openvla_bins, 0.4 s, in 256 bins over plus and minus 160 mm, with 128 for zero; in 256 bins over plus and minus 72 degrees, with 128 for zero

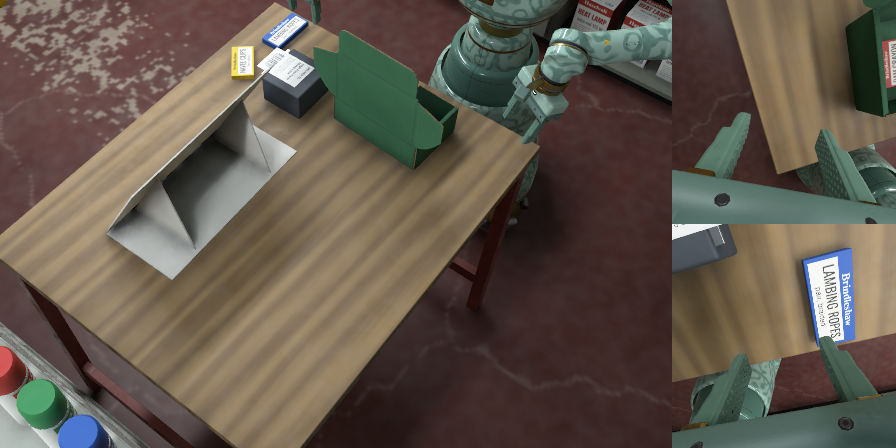R -76 -512 1948, 6 47 88, -79 -52 33, 62. L 376 -203 1664, -27 56 78, -42 -80 43, 60. Base. Camera 1459, 1 -55 -84

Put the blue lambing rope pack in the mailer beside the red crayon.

98 99 147 130 129 126 145 128 128 128 128 128 128 140 128 128 128
